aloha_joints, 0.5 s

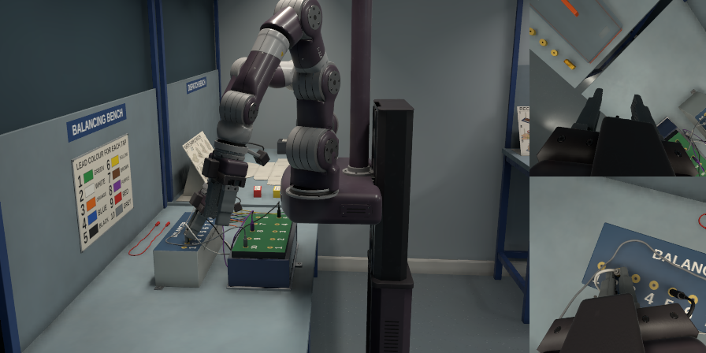R joints -29 20 53 98 -1 -24 0, 423 12 140, 47 26 -84, 49 -87 0, 10. L joints 58 -7 22 123 13 29 -34, 248 445 338, 21 14 -97, 58 -82 1, 50. Torso joints 857. Base. Camera 9 1536 696, 12 -96 -24, -99 -12 -2
[1.020, -0.120, 0.377, 2.146, 0.226, 0.514, -0.587, 0.53, -0.502, 0.357, 0.918, 1.715, -0.015, -0.416, 0.001, 0.11, 0.857, 0.000, 0.000, 0.000]

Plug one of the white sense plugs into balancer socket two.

[1.018, -0.118, 0.378, 2.145, 0.226, 0.513, -0.585, 0.53, -0.500, 0.300, 0.899, 1.755, -0.024, -0.382, 0.008, 0.00, 0.857, 0.000, 0.000, 0.000]
